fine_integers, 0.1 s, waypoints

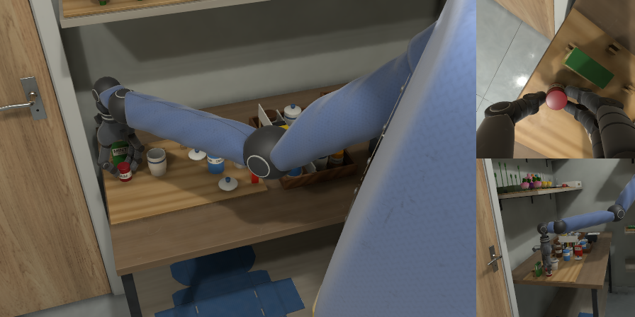R 991 -195 56, 0 0 -100, -11 -99 0, 30, tips 0 -27 176, 15 26 178, -15 25 178. Base. Camera 2 521 1021, 48 -62 -63, -80 -60 -2
99054,-19532,5585,-31358,1793,-30,3020,0,-2738,17615,1517,2582,17763,-1517,2482,17789,0,0,0

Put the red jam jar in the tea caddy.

99063,-19518,5622,-31352,1787,-199,1443,0,-562,16736,1517,954,17201,-1517,1032,17238,-19,-9,0
